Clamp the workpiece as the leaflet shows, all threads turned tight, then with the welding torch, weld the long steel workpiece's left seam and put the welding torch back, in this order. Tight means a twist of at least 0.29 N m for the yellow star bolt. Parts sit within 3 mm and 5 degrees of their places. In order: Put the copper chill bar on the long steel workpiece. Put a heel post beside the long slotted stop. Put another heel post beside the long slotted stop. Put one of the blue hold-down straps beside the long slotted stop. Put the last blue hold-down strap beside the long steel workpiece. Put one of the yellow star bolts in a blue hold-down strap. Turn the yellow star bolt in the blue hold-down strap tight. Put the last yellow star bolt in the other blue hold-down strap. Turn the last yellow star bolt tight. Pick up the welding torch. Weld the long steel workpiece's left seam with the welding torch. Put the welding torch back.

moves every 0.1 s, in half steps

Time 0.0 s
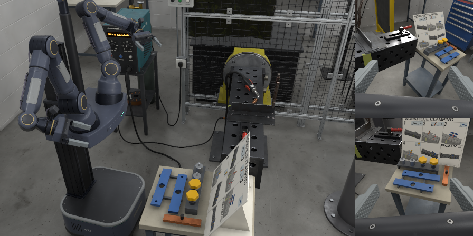C533 R409703531591540512514499401110e363628583 L460686720556530423421494439110e375630721

hold
B501496503
B504487510
B508475519
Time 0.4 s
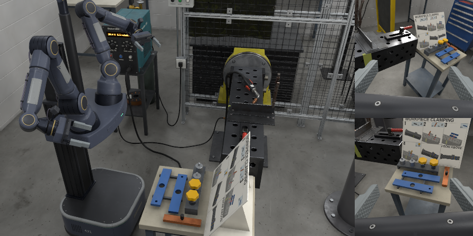C533 R411702529591540514516499401110e363628580 L458686719558530424422493438110e374630719

B513463528
B517453535
B520445542
B521440546
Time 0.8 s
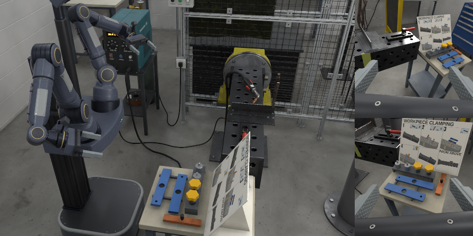C533 R426703512589540523526499403110e373628560 L453686706566530431429494430110e369630700

R501500498 B522438547
B522439547
B521443544
B518451538
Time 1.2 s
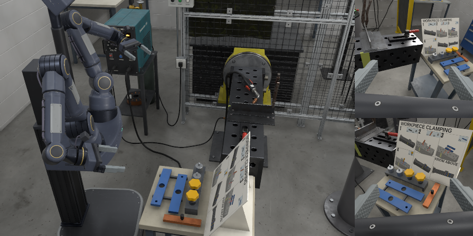C533 R447703494585540535538499408110e388628535 L449685689574530440439494421110e366630673

B514459532
B510469524
B505483513
hold
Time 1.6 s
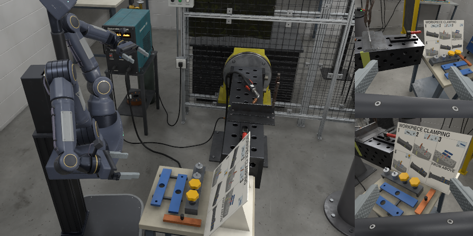C533 R458703487582540540544499410110e397628523 L447686682578530445444494418110e366630658

hold
hold
hold
hold
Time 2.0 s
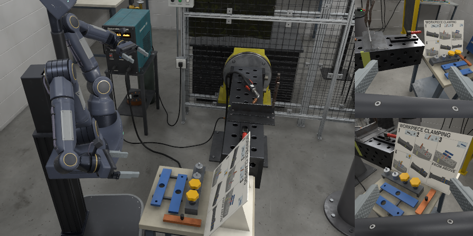C533 R457703488583540540544499410110e397628522 L447686683578530444443494418110e366630658

hold
hold
R512514503496494502460
R527534503491486506460
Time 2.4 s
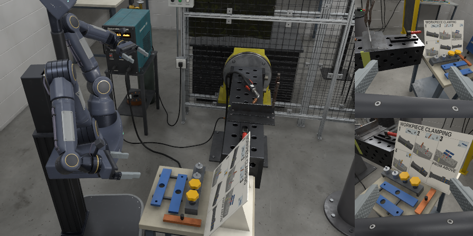C533 R458704488582541540545498411110e398628522 L447686683578530444443494418110e366630658

R542552506488478511460
R551564507484474513500
R556572506481470514500
R556572506481470514460
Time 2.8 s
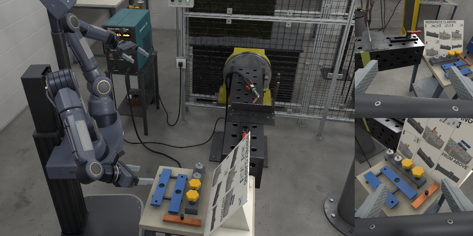C533 R468716489569552550561494421084e401633511 L447686683578530444443494418110e366630658

R556572506483470515460
R556572506480472516470
R557572504480470516500
R557572504481470514500
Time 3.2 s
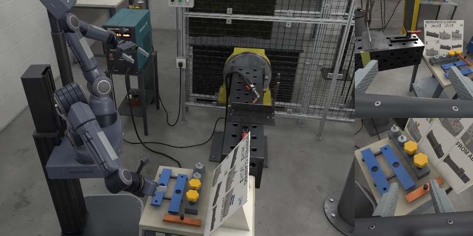C533 R480732490551566555578492437047e410641500 L447686683578530444443494418110e366630658

R554570505481472514500
R557572504481470514500
R555570503481470514500
R554568502481472514500
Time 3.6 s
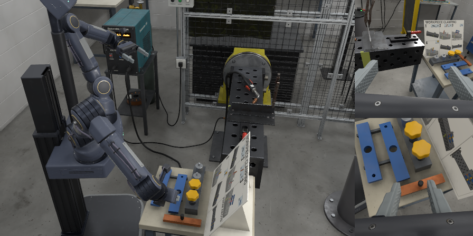C533 R493749491529578555591495460040e424651493 L447686683578530444443494418110e366630658

R553568504481472514500
R548562503482474512500
R538548501486480510500
R524532499491486506500
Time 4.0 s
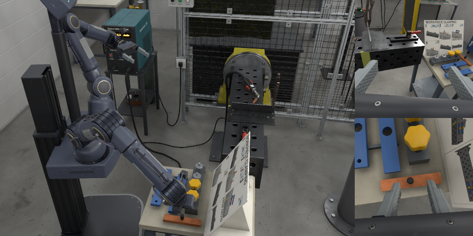C533 R502760491514585550597499475040e440662492 L448686683578530444443494418110e366630658

R512516500495494504500
R502504501497498501500
hold
hold
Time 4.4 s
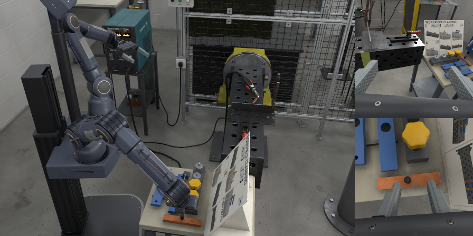C533 R504762491511587549598500478040e442664492 L447686683578530444443494418110e366630658

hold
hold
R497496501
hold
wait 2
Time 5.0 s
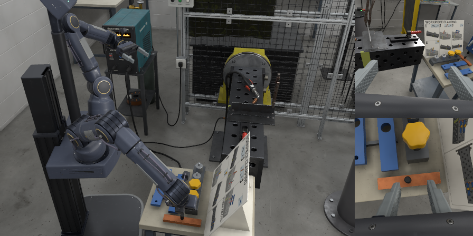C533 R504762491511587549598500478040e442664492 L447686683578530444443494418110e366630658

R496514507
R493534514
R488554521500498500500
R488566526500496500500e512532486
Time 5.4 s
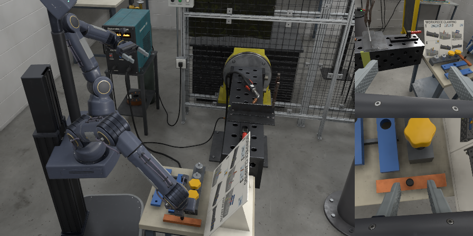C533 R502770494511587549598500479040e443666492 L447686683578530444443494418110e366630658

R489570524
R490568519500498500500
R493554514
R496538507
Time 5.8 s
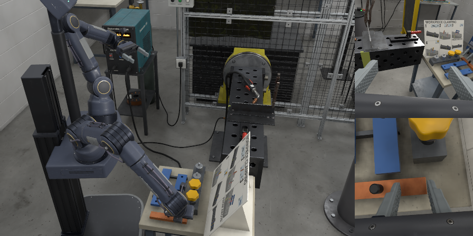C533 R501783497510587549598500480040e446674489 L447686683578530444443494418110e366630658

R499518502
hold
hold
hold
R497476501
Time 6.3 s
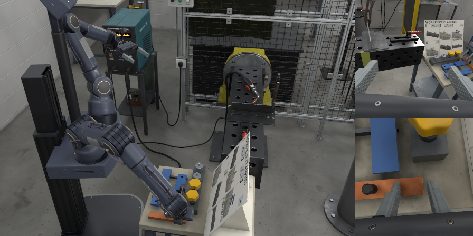C533 R501785497510587549598500480040e447675489 L447686683578530444443494418110e366630658

R496454502
R487442506
R473448508
R456466512
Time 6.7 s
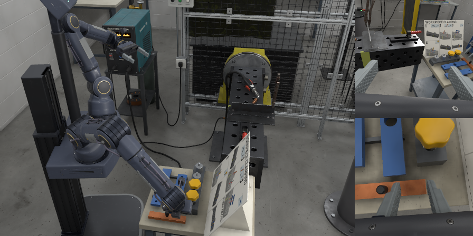C533 R498775498510587549598500480040e443667491 L447686683578530444443494418110e366630658

R441488516
R437508519
R444518516
R466530509
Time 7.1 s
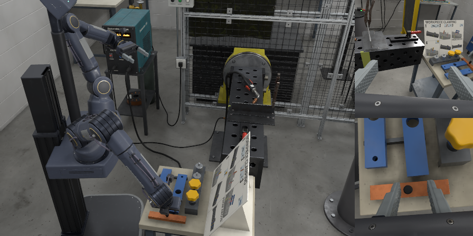C533 R487775501510587549598500480040e437662490 L447686683578530444443494418110e366630658

R486540503
R497544501
R499536502
R499520502
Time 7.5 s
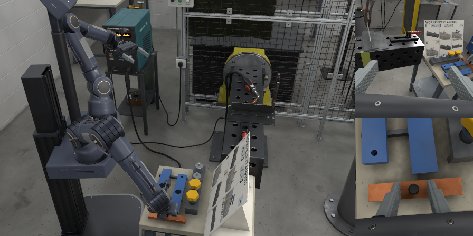C533 R485784502510587549598500480040e439667488 L447686683578530444443494418110e366630658

R500506500
hold
hold
R497498501500500500460
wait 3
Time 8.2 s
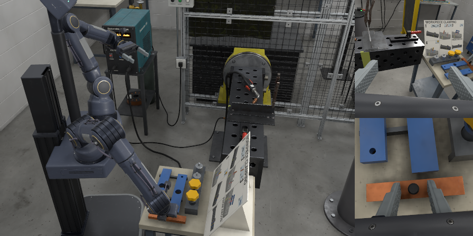C533 R485785502510587549598500480040e439668488 L447686683578530444443494418110e366630658

hold
hold
hold
hold
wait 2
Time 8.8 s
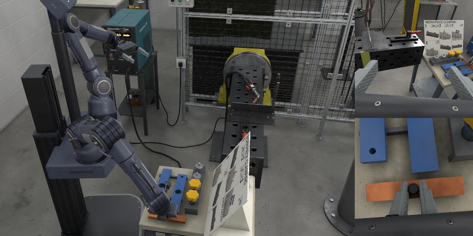C533 R485785502510587549598500480016e439668488 L447686683578530444443494418110e366630658

R499474502
R501446503
R505414511
R507394519
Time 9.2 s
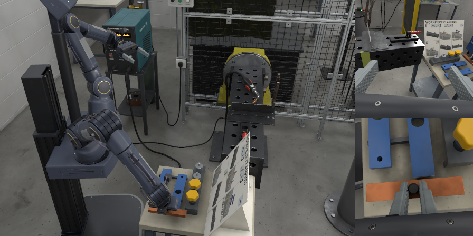C533 R486773503510587549598500480016e437661491 L448686683578530444443494418110e366630658

R515390536500498500500
R522398553e475444538
R531414573
R534432582501498498500
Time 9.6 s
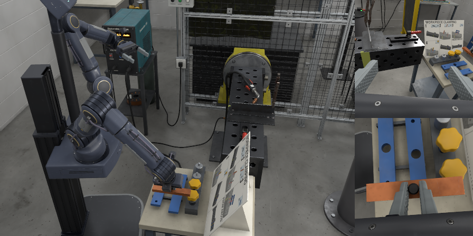C533 R491754515509587549598501481016e432649499 L447686683578530444443494418110e366629658

R538446592501496498500
R542454597
R542460597500498500500
R542460600501496498500
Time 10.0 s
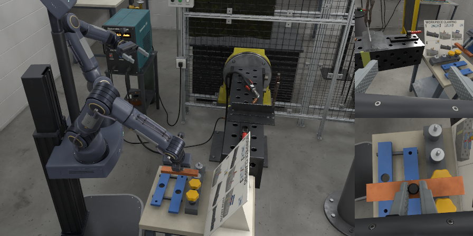C533 R499747532508587549599500483016e434645507 L448686683578530444443494418110e366629658

R544460601
R542462597503498499500
R542462597502498501500
R540462596500496500500
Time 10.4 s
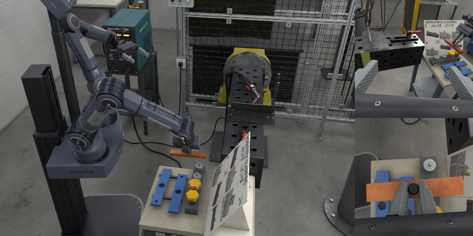C533 R509739556506587549599501485016e441644515 L448686683578530444443494418110e366629658

R542460597
R542460597501498498500
R541462594
R538464587501498498500
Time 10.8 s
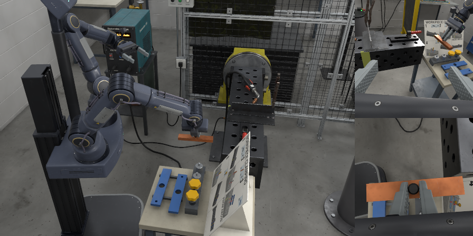C533 R518733576506587549599501487016e448645524 L448686683578530444444494418110e366629658

R529470569
R519476548501498498500
R509486523
Re507508497
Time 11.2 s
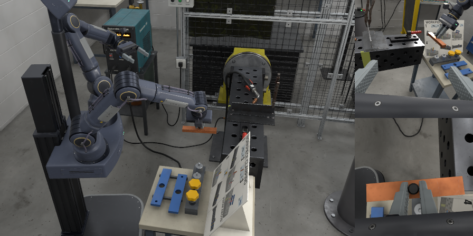C533 R522730585506587549599500488016e452646530 L447686683578530444443494418110e366629658

R499494497
hold
hold
B502506499
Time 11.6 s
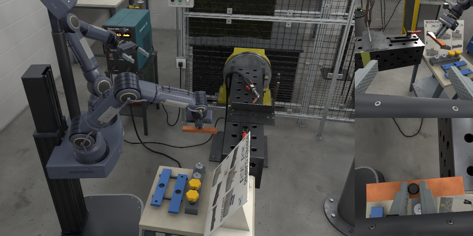C533 R522729585506587549599500488016e452647529 L447686683578530444443494418110e366630658

B505517497
B508530495
B511541494
B514551492
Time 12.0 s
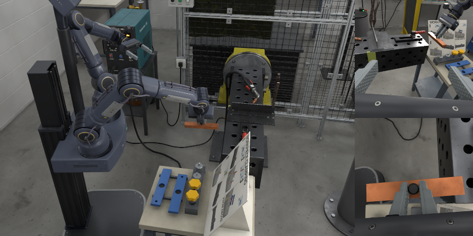C533 R525729593506587549599500487016e454647539 L451686693577530444443494418110e369630669

B517558491
R497494501 B518562490
B518564490
B518563490
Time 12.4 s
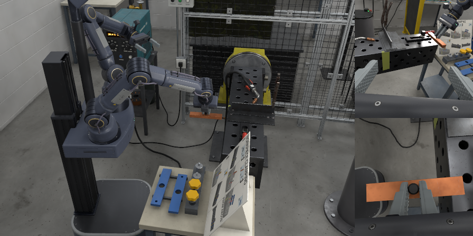C533 R531730615508587549599500484016e459647563 L461686717575530441440493420110e378630695

B518561491
B515553492
B513546493
B510536494
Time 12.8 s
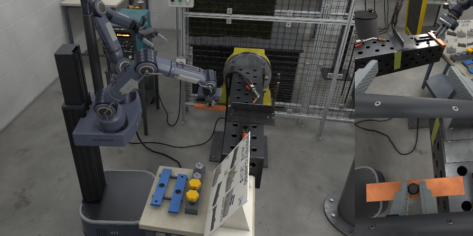C533 R538729636509587549598500482016e464647584 L470686740574530439438493422110e386630718

B507525496
B503512498
B506505500
B515506500
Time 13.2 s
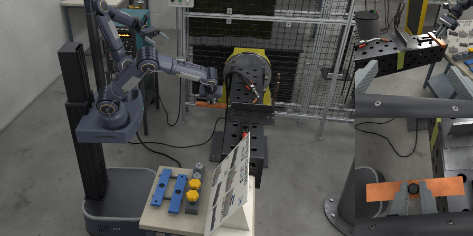C533 R540729640510587549598500481016e466647590 L473685743573530439438494422110e389630724

B528512500
B540518500
B550522501
B555524500
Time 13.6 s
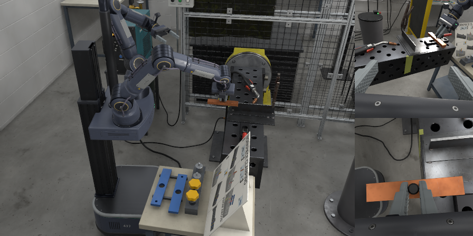C533 R559729647509587549598500481016e482647596 L491686751573530439438494422110e405630730

B558525500
B558525500
B554524501
B548521500
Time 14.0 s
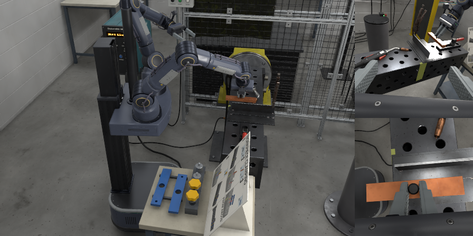C533 R583730657509587549598500481016e506647605 L516686760573530439438493422110e429630740

B539517500
B528512500
B515506500
hold
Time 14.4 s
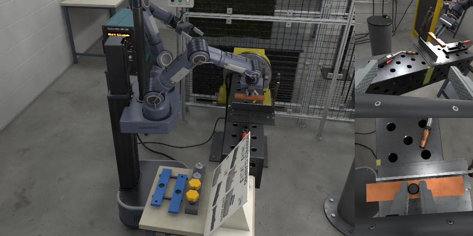C533 R593730661509587548598500481016e519646610 L526686764573530439438493422110e442630744

hold
hold
hold
hold
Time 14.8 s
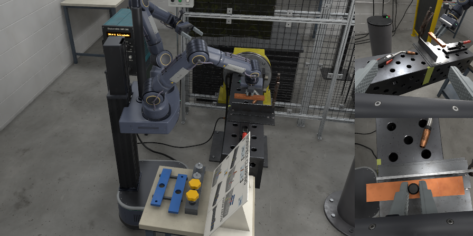C533 R593729660509587549598500481016e519647610 L525686764573530439438494422110e442630744

hold
hold
R494516501
R492540504
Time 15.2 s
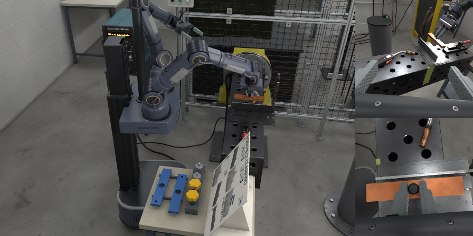C533 R593732660509587549598500481016e519647610 L525686764573530439438494422110e442630744

R490562508502500501500
R489570509
R489572509502500501500
R490564508
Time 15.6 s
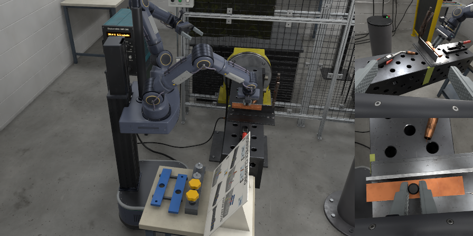C533 R591748663509587549598501481016e525652610 L526686764573530439438494422110e442630744

R496546507
R497528505
R499510502
hold
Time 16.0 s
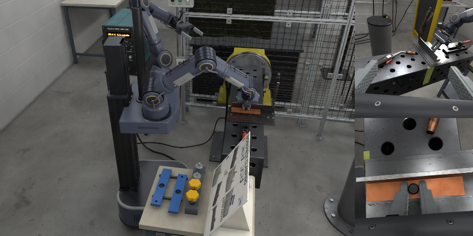C533 R591754664509587549598500481016e528656610 L525686764573530439438494422110e442630744

R497496498
hold
R498500499499500502538
hold
hold
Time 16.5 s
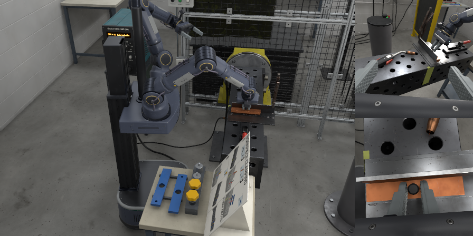C533 R591754664509587549598500481027e528656611 L525686764573530439438494422110e442630744

hold
hold
hold
hold
hold
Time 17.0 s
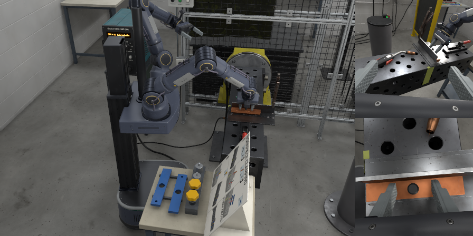C533 R591754664508587549598501481054e528656611 L525686764573530439438494422110e442630744

R495476497502500501480
R492452490
R481436471501508498500
R465440451500516500500
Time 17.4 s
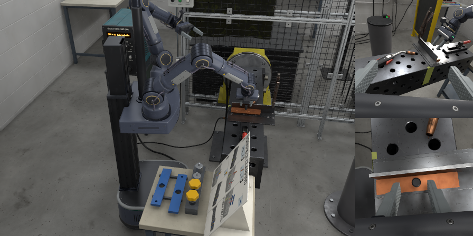C533 R589745660511587549597501478034e523651609 L526686764573530439438494422110e442630744

R450462431500522500500
R439490422500526500500
R435506417501528498500
R432508414501530498500
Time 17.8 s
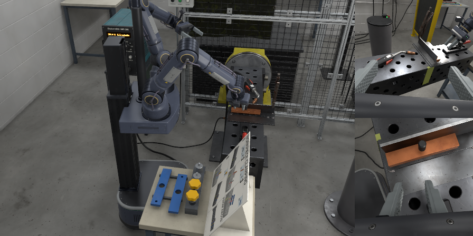C533 R578742646519586547593501462034e508642602 L526686764573530439438494422110e442630744

R432510414500530500500
R434510415500530500500
R434510415500530500500
R434508415500530500500
